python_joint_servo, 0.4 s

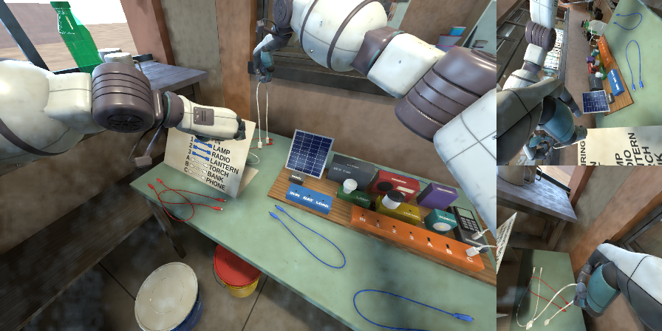R joints 126 11 -77 52 79 -68 9, 991 58 349, 1 -1 -100, 85 53 0, 0, tips 24 48 134, 28 65 136, 9 56 79. L joints 128 68 -92 135 63 -36 -17, 645 121 306, 73 -5 -68, -5 99 -13, 11, tips 21 -36 153, 23 -80 155, 9 -54 93. Torso joints 394. Base. Camera 233 11 572, 75 10 -66, 14 -99 0
right.servo_j([2.191, 0.196, -1.342, 0.904, 1.376, -1.182, 0.159])
right.gripper.move(0.000)
right.move_thumb(0.024, 0.048, 0.134)
right.move_index(0.028, 0.065, 0.136)
right.move_middle(0.009, 0.056, 0.079)
left.servo_j([2.241, 1.191, -1.607, 2.364, 1.103, -0.626, -0.293])
left.gripper.move(0.011)
left.move_thumb(0.021, -0.036, 0.153)
left.move_index(0.023, -0.080, 0.155)
left.move_middle(0.009, -0.054, 0.093)
torso.move(0.394)
base.move(0.000, 0.000, 0.000)

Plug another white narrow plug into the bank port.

right.servo_j([2.214, 0.197, -1.324, 0.903, 1.381, -1.215, 0.155])
right.move_thumb(0.025, 0.054, 0.131)
right.move_index(0.029, 0.060, 0.133)
